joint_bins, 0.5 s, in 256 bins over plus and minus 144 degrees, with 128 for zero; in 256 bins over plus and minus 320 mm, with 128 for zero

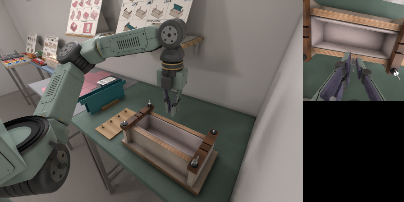R joints -43 115 68 109 59 100 -83, 610 -134 176, 0 -1 -100, -16 99 -1, 12. Torso joints 619. Base. Camera 252 -349 478, 64 55 -54, 62 -78 -5

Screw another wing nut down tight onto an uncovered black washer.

147 129 135 114 131 129 93 0 127 128 128 128
